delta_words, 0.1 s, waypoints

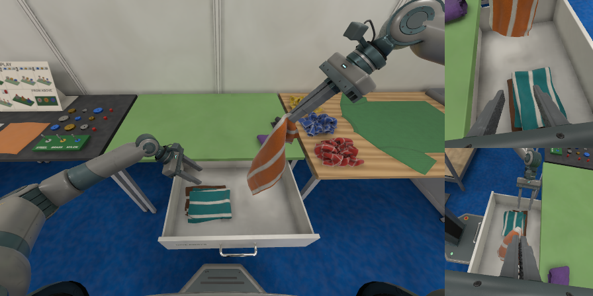R 202 288 379, -58 81 -1, -2 -1 100, 3. L -107 631 400, 62 79 1, 1 1 -100, 58. Base. Head 0 48. Camera 1468, 0 75 67, 100 0 0

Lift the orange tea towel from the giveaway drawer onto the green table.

R right 0 tipaway 0 close 3 L right 42 down 37 near 2 tipright 10 B500500500 E501500
